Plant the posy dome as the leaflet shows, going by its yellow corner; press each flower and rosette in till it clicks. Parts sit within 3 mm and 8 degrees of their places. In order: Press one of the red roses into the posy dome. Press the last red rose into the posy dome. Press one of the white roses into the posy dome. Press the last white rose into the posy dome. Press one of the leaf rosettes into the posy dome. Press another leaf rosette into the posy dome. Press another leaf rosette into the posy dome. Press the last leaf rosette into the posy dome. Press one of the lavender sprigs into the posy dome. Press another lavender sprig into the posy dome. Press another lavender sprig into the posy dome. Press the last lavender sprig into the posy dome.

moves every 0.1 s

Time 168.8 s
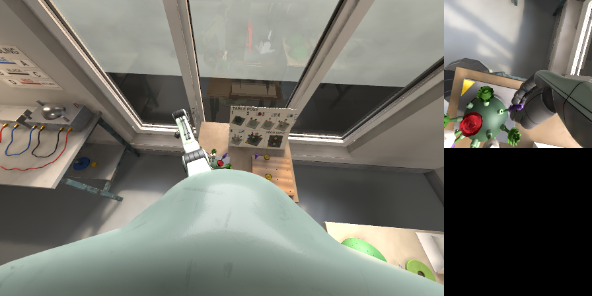C560 R461713368569559457446581523013t519540648i530571650m507572649r487552567e472637313

R502503497501500500500
R503503497
R503503496
R503502496
R503502497
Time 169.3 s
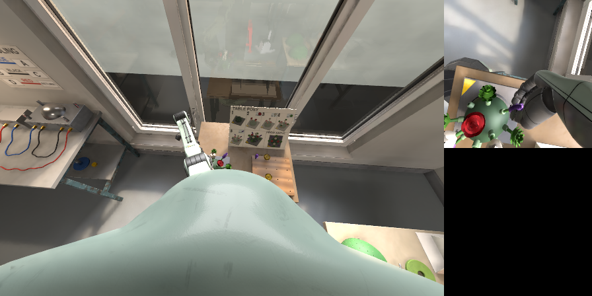C560 R462715366569559458446580524013t519540648i530571650m507572649r487552567e473639310

R504503497
R503503496
R503503496
R503503497
hold
hold
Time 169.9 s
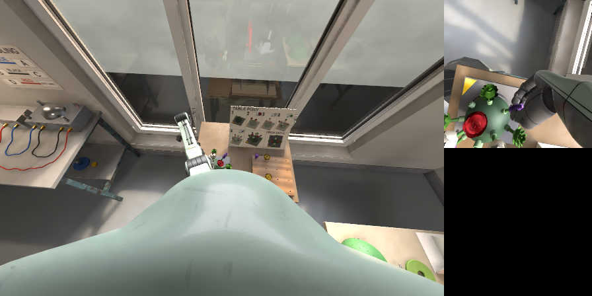C560 R464716365569559458446580524013t519540648i530571650m507572649r487552567e475641308

R501501499499500501500t501520493i499488496m500490496
R500500500t500505499i500497499m500498499
Rt500499500i500501500m500501500
hold
Rt500500499i499501500m500501500
R500499500t500499500
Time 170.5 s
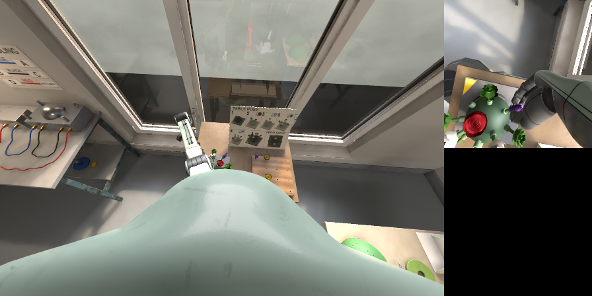C560 R463716365568559457445580524017t519537648i530573650m507573649r487552567e474641309

R497496504t500497500i499504500m500503500
R493492509t500493500i500509499m500508499r500498504
R492487513t500493500i500511499m501510500r500497508
R493485515501500500500i501507500m501507501r500497509
R499482515502500501500t500498501i501502501m501502501r500498508
